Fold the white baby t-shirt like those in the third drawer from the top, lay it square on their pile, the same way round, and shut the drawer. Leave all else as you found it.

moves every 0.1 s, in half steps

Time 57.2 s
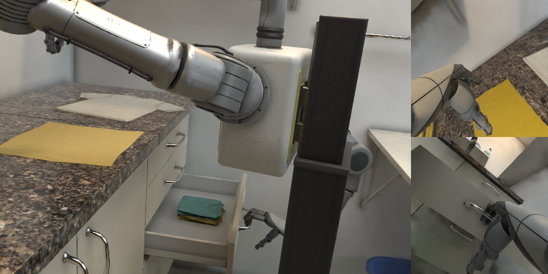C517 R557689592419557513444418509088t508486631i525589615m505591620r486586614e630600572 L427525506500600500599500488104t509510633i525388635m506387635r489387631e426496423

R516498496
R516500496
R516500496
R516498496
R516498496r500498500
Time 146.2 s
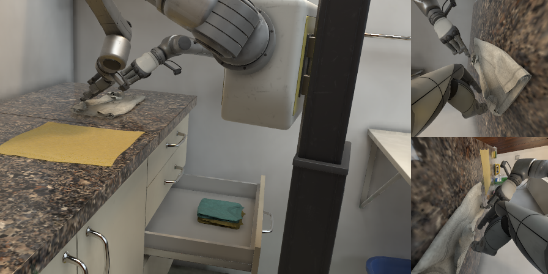C517 R433565620428569513480498402018t515526634i517575635m507547580r489544571e558533655 L413567574432572514480501402016t515472634i516427636m507453580r489457571e429465486

R497480497497500480500 L499482499496500479500
R496484499496500482500 L499484499494500480500
R497484500496500482500 L497486497494500480500
R496486499496500482500 L497484500497500480500
R493486499497500480500 L494486500497500480500
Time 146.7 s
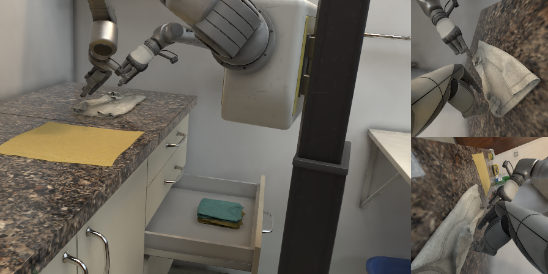C517 R432562620441580510480498402018t515526634i517575635m507547580r489544571e550528656 L413564574446584512480501402016t515472634i516427636m507453580r489457571e434456487

R492488500497500480500 L493488499494500480500
R490488501499500482500 L493488499494500480500
R489490503497500483500 L492488500497500480500
R486490500496500482500 L489490500497500480500
R483490500497500480500 L486492500496500482500
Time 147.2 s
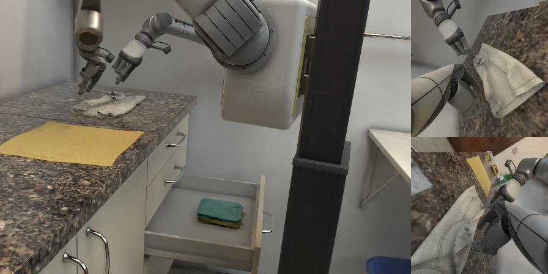C517 R430560621455589508480499402018t515526634i517575635m507547580r489544571e540525656 L411562574461592509480501402016t515472634i516427636m507453580r489457571e446447498

R482490501499500482500 L486492500494500480500
R480492503497502483500 L483492500494500480500e521512538
R477494503496502482500 L482494501496500482500e501520521
R473494504497500480500 L479496501496500482500e490528516
R472494503499500482500 L476496501496500482500e486530511
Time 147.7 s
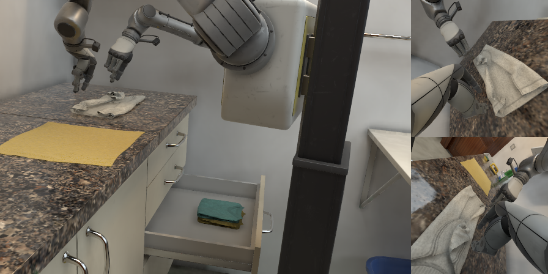C517 R424559622473596505480499402018t515526634i517575635m507547580r489544571e526524653 L406561575480598504479500402016t515472634i516427636m507453580r489457571e450449506

R473494504499500484500 L477496503496500482500e480534509
R476496504497500486500 L477498503497500483500
R480496503497500489500 L482496501497500489500
R487496501500502492500 L489498500499500493500e483524500
R496496499
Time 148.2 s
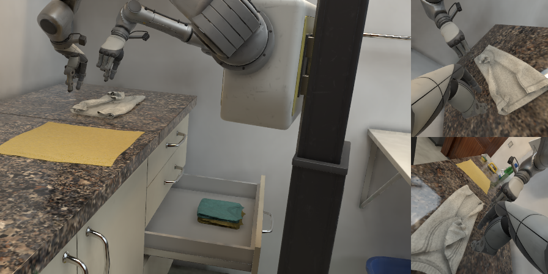C517 R419559624483599503479500402018t515526634i517575635m507547580r489544571e515522650 L402561577492600501479500402016t515472634i516427636m507453580r489457571e447455507

R500496497
L501498496
hold
R500498497
hold
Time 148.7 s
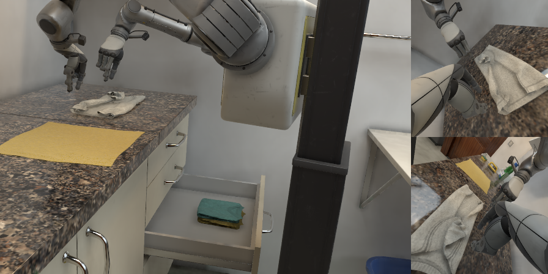C517 R418559623483599503479500402018t515526634i517575635m507547580r489544571e514522649 L401561576491600502479500402016t515472634i516427636m507453580r489457571e446456506

hold
R500498497
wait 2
R499498499t500501500 L501498501i500499500
R494500500t501504500i500496500 L499500504t500504500i500496500
R489502500501500501500t500504499i500497499 L497502508501500501500t499507500i500493500
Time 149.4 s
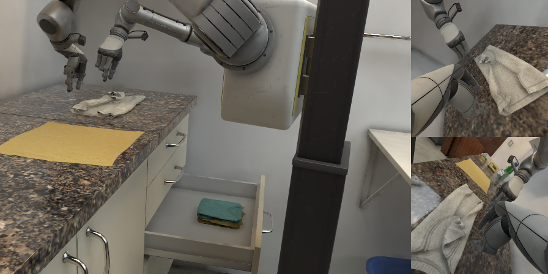C517 R417559624483598504479500402015t515529634i517574636m507547580r489544571e514522649 L401561577491600502479500402019t515474634i517425636m507453580r489457571e446456507

R484504501t501511498i501490498m500500498r500500498 L494504514t499509500i500492500
R482508504500500503500t500501500i499498500m500501500r500499500 L493506518501500504500i500494500
R482510504t500503499i500496499 L494508520
R483512503503500503500t500510497i501490497m500500498r500500498 L496510518
R484512501503498503500t500499500i500501500m500500501r500500501 L494510514503500503500
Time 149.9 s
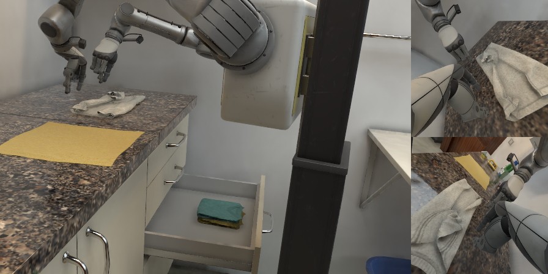C517 R412562625481598504479500402001t517538632i518563633m507547578r489543569e510523647 L399564583489599502479500402030t513481634i517418636m507453580r489457571e446461511

R489512500t499503500i500497500m500500499r500501499e486502492 L496512510501500504500
R493512499500500503500t499492502i499507502m500500502r500500502 L499512507501500504500
R496514499 L500514503
R499516499t499495501i499505501 L500514500
R499518499501500501500 L500516497501500501500
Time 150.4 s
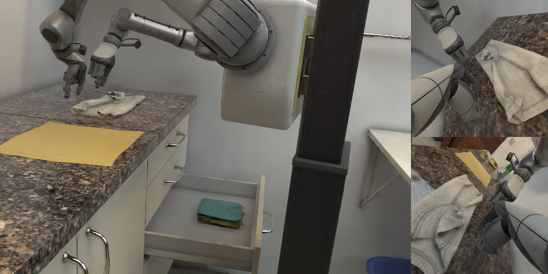C517 R410567626480598504480500402011t515531634i517570635m507547580r489543571e508525646 L398568585487599503479500402030t513481634i517418636m507453580r489457571e445464512

R499520499 L500518497
R500520497 L503518497
R501518499 L503516497
R501512499 L503510497
R503506497 L503506497
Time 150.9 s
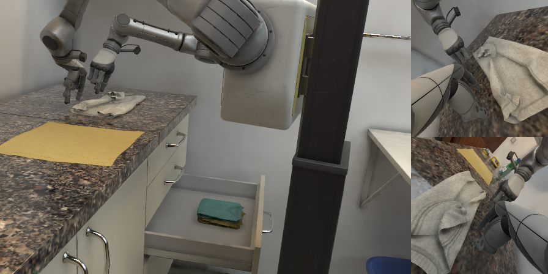C517 R409572626479598504480500402012t515531634i516570635m507547580r489543571e508528645 L398572585487599503479500402030t513481634i517418636m507453580r489457571e444467512

R504500496
R507498496 L507498496
R511496494 L511498494
R518498493 L514498494
R524498493 L518498493
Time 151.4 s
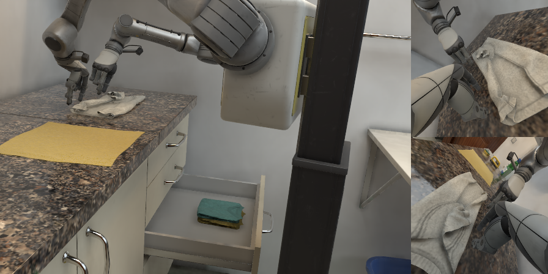C517 R412572625479598505480500402012t515531634i516570635m507547580r489543571e511528646 L400573584487599503479500402030t513481634i517418636m507453580r489457571e444466512

R525498491 L520498491
R525496491 L520496491
R525498491 L518496490
R525498491 L518498490
R525498491 L521500490
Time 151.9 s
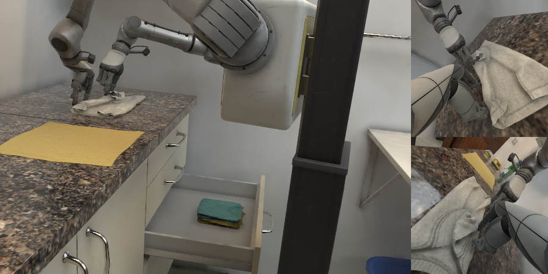C517 R419572624479598505480500402012t515531634i516570635m507547580r489543571e517529649 L405573583486599503479501402030t513481634i517418636m507453580r489457571e445463511

R524498493 L521498490
R525496491 L521498490
R525498491 L520500489
R525498491 L517498489
R524498490e514496506 L517498489
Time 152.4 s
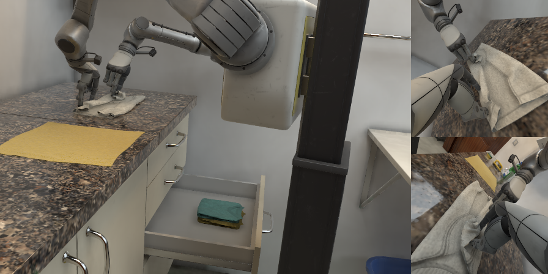C517 R425572622479598505480500402012t515531634i516570635m507547580r489543571e523529651 L410573581486599503479501402030t513481634i517418636m507453580r489457571e445460509

R525498491e518492507 L518500487
R527498493 L520500489
R525498491 L520500489
R524498493 L518500487
R524500493 L517500486
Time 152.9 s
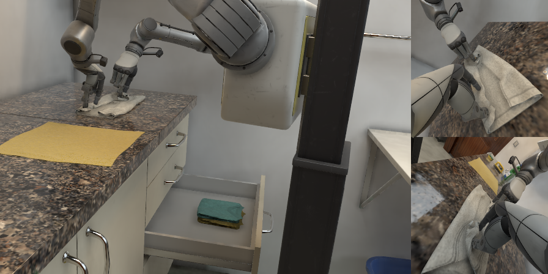C517 R432572621479598505480500402012t515531634i516570635m507547580r489543571e529527653 L415573578486599503479500402030t513481634i517418636m507453580r489457571e445457507

R525498491 L518498487
R525498491 L518500487
R525498491 L518500487
R525498491 L518498487
R525498491 L518496487
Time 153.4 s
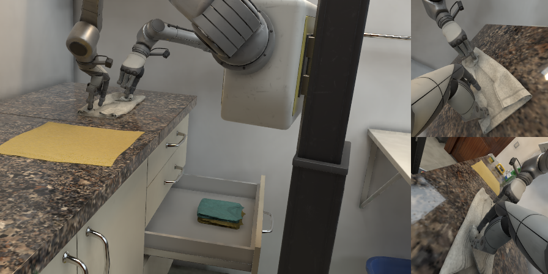C517 R438572619479598505480500402012t515531634i516570635m507547580r489543571e536526655 L419573575486599503479500402030t513481634i517418636m507453580r489457571e445455505

R527500490 L520498489
R525498491 L518494490
R524498493 L518492490
R524498493 L518488490
R525496494 L517486491
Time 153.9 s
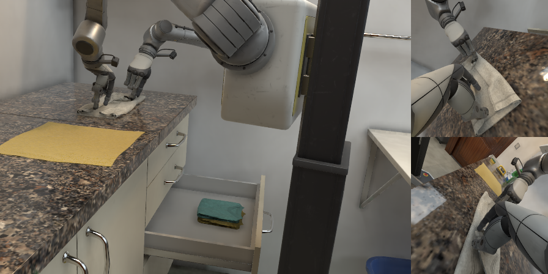C517 R444572618479598505480500402012t515531634i516570635m507547580r489543571e542524656 L424572573486599503479500402030t513481634i517418636m507453580r489457571e445452503

R525492494 L513484493
R525490494 L510484496
R523484494 L507482496
R518480496 L506482497
R511478497 L504480496
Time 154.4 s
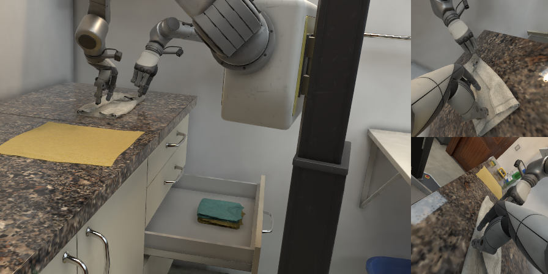C517 R450569617479598505480500402012t515531634i516570635m507547580r489543571e547521657 L426568573487599503479501402030t513481634i517418636m507453580r489457571e448449502

R504478499 L504480496
R501476499 L503478497
R500474500 L503478497
R501474501 L503478497
R503478500 L503482497
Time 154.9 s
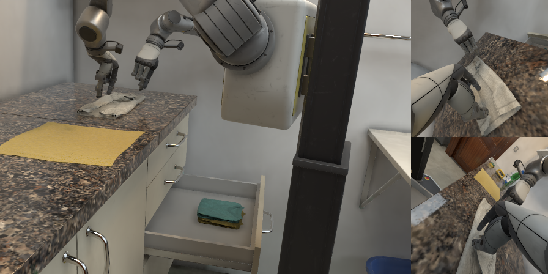C517 R450563618479598505480500402012t515531634i516570635m507547580r489543571e548518658 L427562573487599503479501402030t513481634i517418636m507453580r489457571e451445502

R501484499 L501486496
R501488499 L500490497
L500494497
hold
hold
R496498499t500503500i500498500
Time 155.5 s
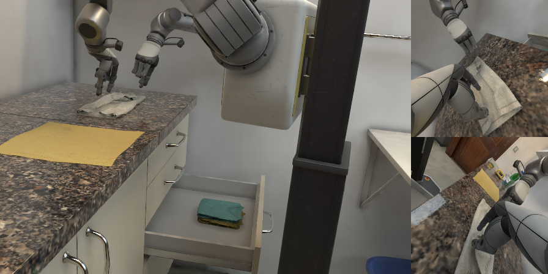C517 R450561618479598505480500402012t515531634i516570635m507547580r489543571e548517658 L426561573487599503479500402030t513481634i517418636m507453580r489457571e452443501

R487498499t501505500i500496500
R477498500
R470500502t500501500i500498500
R465502502t500505499i501495499m500500499r500500499
R459504502t500500501i500500501m499500500r499500500
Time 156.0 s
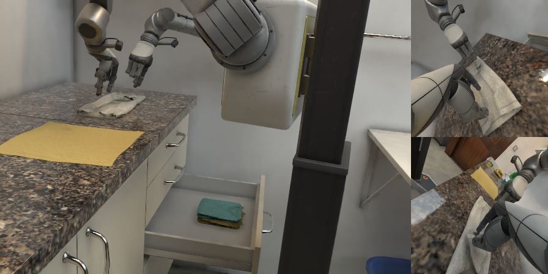C517 R444562619480598504480500402005t516535634i517566635m507547580r489543571e541520657 L426561573487599503479500402030t513481634i517418636m507453580r489457571e452443501

R460506500500500500500t500502500i500498500r500501500
R465508502t500508498i501492498m500500498r500500498
R467508502500502500500t500499500i500499500m500500501r501500500e467508493
R472510500t500498500m500500501
R475516500t499495501m500500501
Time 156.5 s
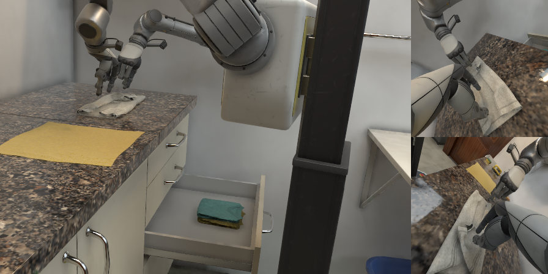C517 R434565620480598504479500402001t516538634i517563635m507547580r490543571e532523655 L426561573487599503479500402030t513481634i517418636m507453580r489457571e452443501

R476520499
R482524499
R487524496i500501500
R493518496
R496510496
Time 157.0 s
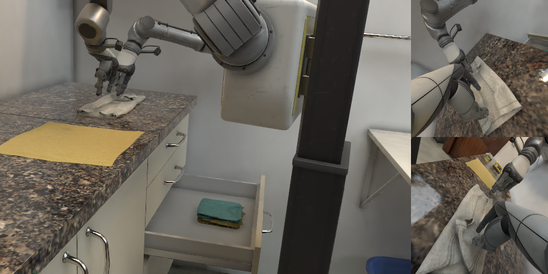C517 R429571620480598504479500402004t516536634i517565635m507547580r490543571e527527653 L426561573487599503479500402030t513481634i517418636m507453580r489457571e452443501

R500504494
R504500493
R511500489
R516500484
R518500479
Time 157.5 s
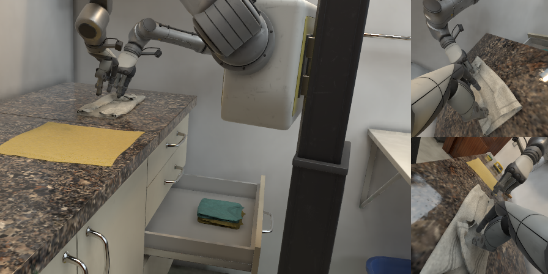C517 R431572618480598504479500402004t516536634i517565635m507547580r490543571e529528653 L426561573487599503479500402030t513481634i517418636m507453580r489457571e452443501

R520498474
R520498474
R521500476
R521502476
R520500474
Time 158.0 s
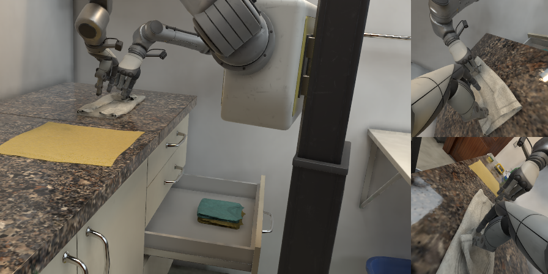C517 R436573612480598504479500402004t516536634i517565635m507547580r490543571e533528654 L426561573487599503479500402030t513481634i517418636m507453580r489457571e452443501

R518498476
R521498476
R523498474
R524496476
R517490483
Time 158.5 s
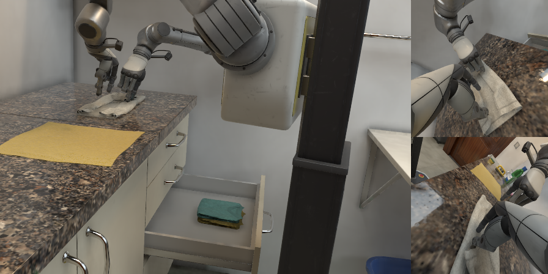C517 R441573606480598504479500402004t516536634i517565635m507547580r490543571e537528655 L426561573487599503479500402030t513481634i517418636m507453580r489457571e452443501

R508484491
R501476501
R500468508
R500468511
R499472513
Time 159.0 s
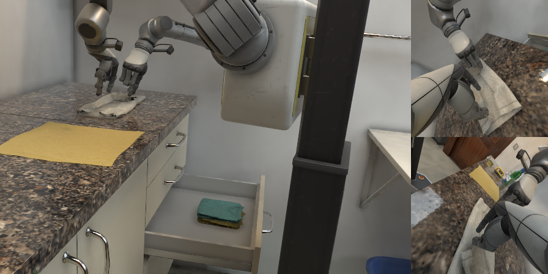C517 R442566607480598504479500402004t516536634i517565635m507547580r490543571e537524656 L426561573487599503479500402030t513481634i517418636m507453580r489457571e452443501

R496482513
R496490513
R496494513
R494494514
R493494516
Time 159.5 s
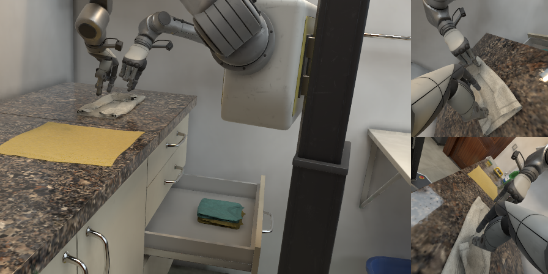C517 R441564612480598504479500402004t516536634i517565635m507547580r490543571e536523656 L426561573487599503479500402030t513481634i517418636m507453580r489457571e452443501

R493494516
R492494517
R489494517
R487496518
R487496518
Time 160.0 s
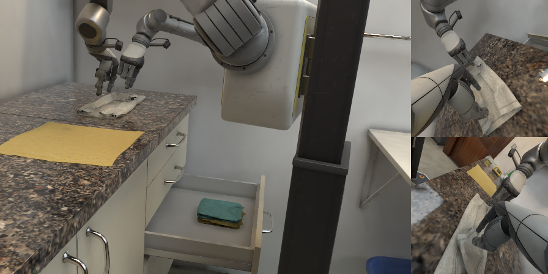C517 R438563617480598504479500402004t516536634i517565635m507547580r490543571e534523655 L426561573487599503479500402030t513481634i517418636m507453580r489457571e452443501

R486496520e483496497
R485494521
R486496523
R483498523
R482496524
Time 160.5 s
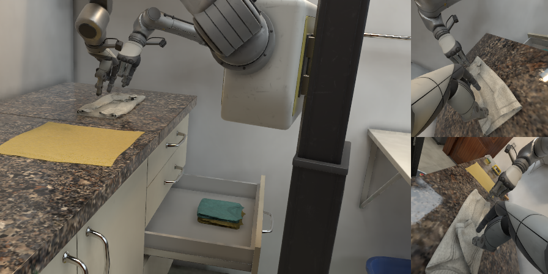C517 R433563623480598504479499402004t516536634i517565635m507547580r490543571e531522655 L426561573487599503479500402030t513481634i517418636m507453580r489457571e452443501

R480496526
R480496526
R479496527
R477496528
R477498528
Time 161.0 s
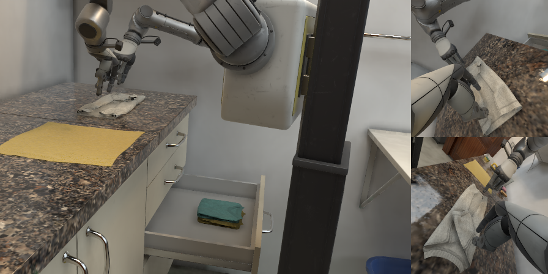C517 R427562631480598504479499402004t516536634i517565635m507547580r490543571e525523653 L426561573487599503479500402030t513481634i517418636m507453580r489457571e452443501

R479498524
R480496523
R487496516
R493496507
R497498503
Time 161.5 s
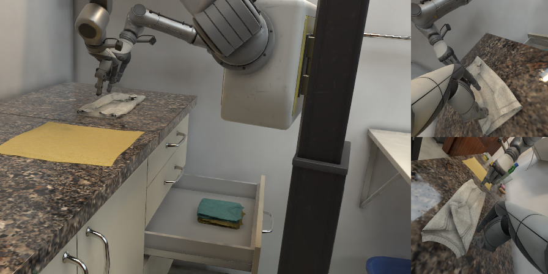C517 R422562636480598504479500402004t516536634i517565635m507547580r490543571e520523651 L426561573487599503479500402030t513481634i517418636m507453580r489457571e452443501

hold
hold
R503496497
L501498499
L504500513503500503500
L509500548511498506500
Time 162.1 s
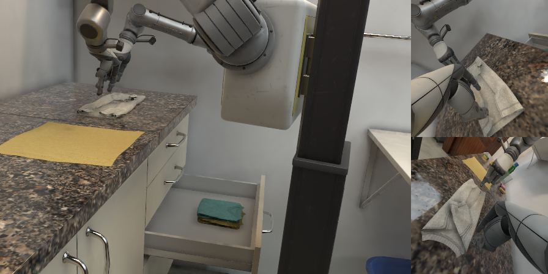C517 R422562637480598504479500402004t516536634i517565635m507547580r490543571e520523651 L427561575485599505479502402030t513481634i517418636m507453580r489457571e452443502

L517502593521494510500
L526500633530486513500
L535494655533478513500e475578540
L540486655530468510500
L544482637521460501500e468602535
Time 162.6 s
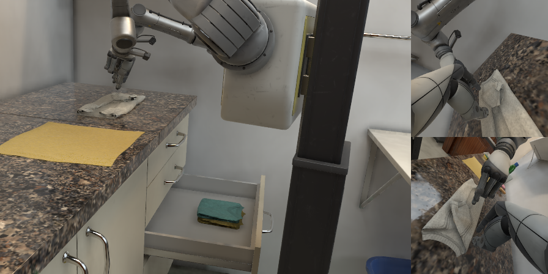C517 R422562637480598504479500402004t516536634i517565635m507547580r490543571e520523651 L434560613473594523498523403030t513481634i517418636m507453580r489457571e448458511

L544484603508456491500e466608528
L537492565491458486500e473608527
L528502531480466483500e486594526
L525508506476476482500e494574523
L525508494477486483500e500554517
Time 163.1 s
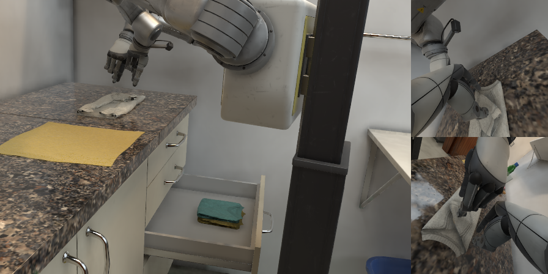C517 R422562637480598504479500402004t516536634i517565635m507547580r490543571e520522651 L442560624482598502530507405030t513481634i517418636m507453580r489457571e444481518

L521504490482494487500e501540513
L513502493490498493500
hold
L501498496
hold
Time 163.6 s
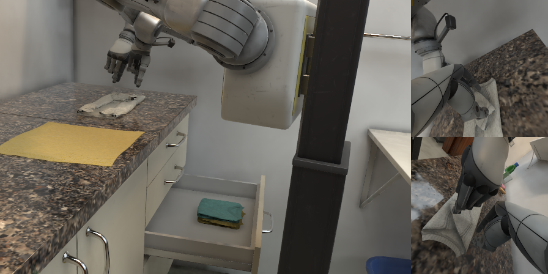C517 R422562637480598504479500402004t516536634i517565635m507547580r490543571e520522651 L444561623487599495532500405030t513481634i517418636m507453580r489457571e444485519

hold
R500498497t499497500i499504500 L503498500t500498500i500501500
R499498496500500497500t499493500i499507500 L501500504t500493499i500506499m500500499r500500499
R499498496500498494500t498490500i499510500 L501502510t501498500i500502500m500500501r500500501
R496500496499496493500t498489500i499511500 L500506514t500497500i500503500m499500500r500501500
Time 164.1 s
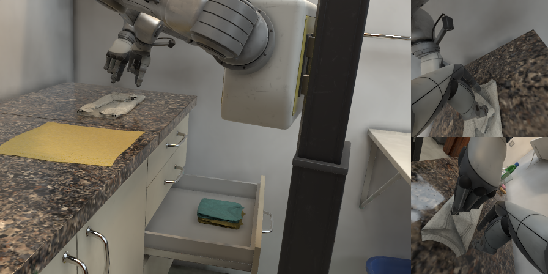C517 R422562637482598504480500402016t515528634i516573635m507547580r490543571e518522651 L444562625487599495532499405024t514477634i517421635m507453580r489457571e445486521

R494502494499496493500i500508500 L500508517t500493499i500507499m500500498r500500498
R494504494499498490500 L500510517t500499500i500502500m500500499r500500499
R496506493500498489500 L501510516t500502500i500499500m500500501
R496506493499496490500 L501512516503500500500m500500502r500500501
R496508496499496490500 L501514513r500500501
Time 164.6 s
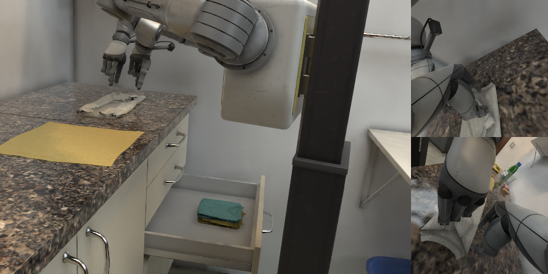C517 R420565636491600501483500401024t514522634i516579635m507547580r490543571e512522648 L444565631487599496532500405024t514477634i517422635m507453580r489457571e448491525

R497512497499498490500 L501514510
R497512494499498490500 L501514507
R499512496499496490500 L501514504e507532510
R500516497500496492500 L500516503e506536508
R500520497 L501518501e506534506
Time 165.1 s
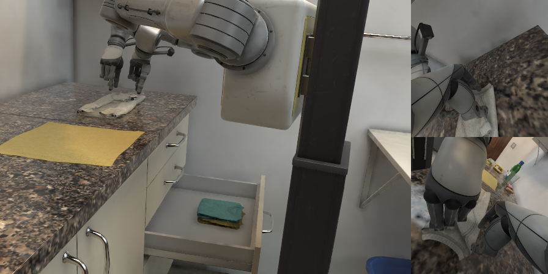C517 R420569636500600500486500401024t514522634i516579635m507547580r490543571e505523645 L444570633487599496532500405024t514478634i517421635m507453580r489457571e450497527

R501520496500500497500 L503518500e506530506
R503520497 L503514500e504530507
R503516497 L503510497
R501510499 L501508496
hold
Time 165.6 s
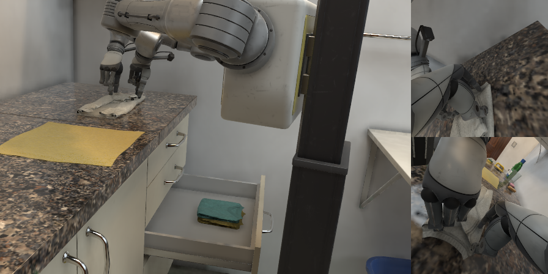C517 R420574636500600500486500401024t514522634i516579635m507547580r490543571e504525644 L444574633487599496532500405024t514478634i517421635m507453580r489457571e450502527

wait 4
R503496497
hold
hold
R503498497
hold
hold
R503500497 L501500496
R503504497 L501502496
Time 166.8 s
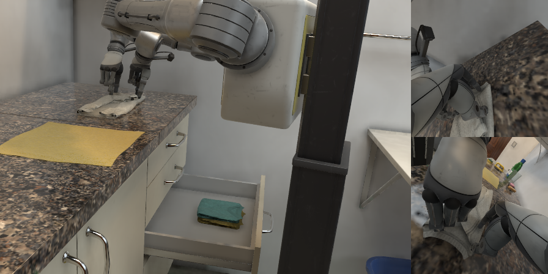C517 R420574636500600500486500401024t514522634i516579635m507547580r490543571e505525644 L444574633487599496532500405024t514478634i517421635m507453580r489457571e450502527

R501506496 L501504496
R500504497 L500504497
R500504497 L500506497
R503504497 L501506496
R503504497 L501504496
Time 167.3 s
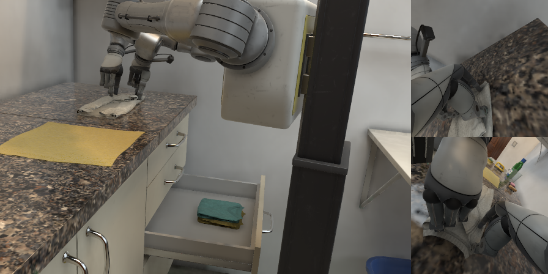C517 R420576636501600500486500401024t514522634i516579635m507547580r490543571e505526643 L444576633487599496532500405024t514478634i517421635m507453580r489457571e450503527

R503502497 L501504496
R501504496 L501506496
L500506497
Ri500501500 Lt500500501
R501504499 Li499499500
